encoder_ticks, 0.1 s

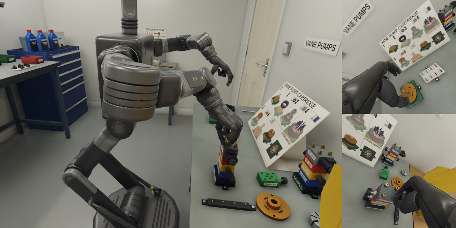R joints 104 70 -111 137 49 -78 90, 389 -273 172, 0 0 -100, 96 -29 0, 0, tips 17 37 124, 16 57 125, 7 45 63, -10 43 55, -22 42 51. L joints 95 58 -83 132 62 -85 73, 413 189 247, 0 0 -100, -100 2 0, 72, tips 15 -3 125, 23 -90 126, 6 -91 126, -10 -40 66, -22 -39 59. Torso joints 315. Base. Camera 245 -865 530, -7 91 -41, 99 9 4
3233,2841,788,3605,2603,1156,3077,0,17,37,124,16,57,125,7,45,63,-10,43,55,-22,42,51,3128,2709,1100,3549,2755,1084,2881,72,15,-3,125,23,-90,126,6,-91,126,-10,-40,66,-22,-39,59,315,0,0,2048

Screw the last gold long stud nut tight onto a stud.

3206,2689,817,3552,2696,906,3459,0,18,46,121,17,46,121,7,45,63,-10,42,56,-22,42,50,3126,2709,1098,3548,2752,1085,2881,73,15,-2,125,23,-91,126,6,-91,126,-10,-40,66,-21,-39,59,316,0,0,2048
